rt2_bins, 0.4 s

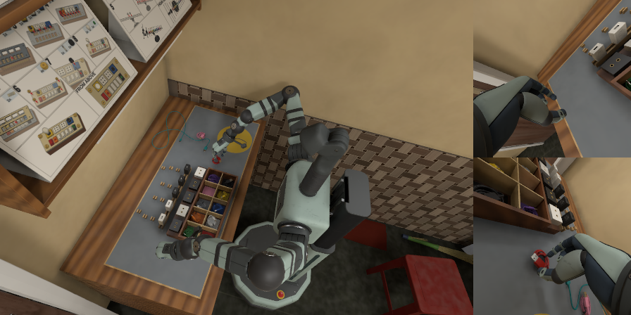R 446 -273 48, 0 0 -100, 77 64 0, 16, tips 13 19 104, 13 58 105, 5 37 62, -8 34 55. L 501 291 160, 0 0 -100, -100 0 0, 14, tips 13 -21 104, 13 -58 105, 5 -37 62, -8 -34 55. Base. Camera 292 559 1224, 4 -59 -81, -97 -21 10

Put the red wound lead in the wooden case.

0 127 130 116 128 128 128 205 128 128 128 128 128 128 128 128 128 128 128 128 128 128 128 128 128 128 210 128 128 128 128 128 128 128 128 128 128 128 128 128 128 128
